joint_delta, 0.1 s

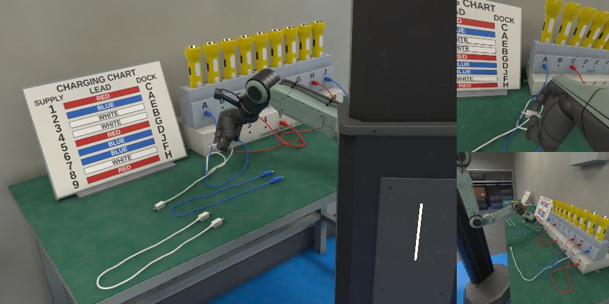R joints -64 -6 113 -13 -65 57, 306 445 84, -14 41 -90, 95 30 -1, 0, tips 19 42 128, 24 68 132, 8 55 75, -14 52 67. Torso joints 714. Base. Camera -872 153 599, 89 20 -40, 19 -98 -7

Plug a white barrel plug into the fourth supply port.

R530491500415474615499t505521489i505479486m500499500r500499500 B500500500
